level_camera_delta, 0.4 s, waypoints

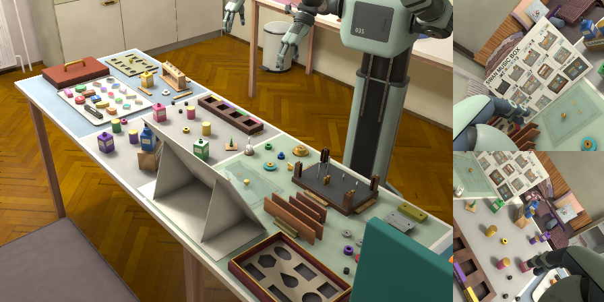R 35 639 1815, 0 100 0, -61 0 -79, 81, tips 13 -11 103, 20 89 104, 5 90 105, -9 34 55. L 193 604 1408, 0 100 0, 61 0 79, 81, tips 13 11 103, 20 -89 104, 5 -89 105, -8 -34 55. Base. Camera 942, 0 56 83, 100 0 0

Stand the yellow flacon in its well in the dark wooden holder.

R500500500500500500500t500500500i500500500m500500500r500500500 L500500500500500500500t500500500i500500500m500500500r500500500 B519406463
